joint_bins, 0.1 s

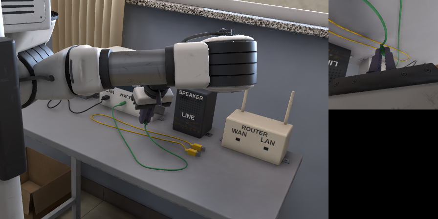R joints 62 101 -103 124 94 -48 -5, 677 73 83, 18 38 -91, -91 42 0, 10. Torso joints 629. Camera -66 -549 531, 74 55 -39, 62 -78 10

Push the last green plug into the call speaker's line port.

128 130 128 128 120 128 146 0 129
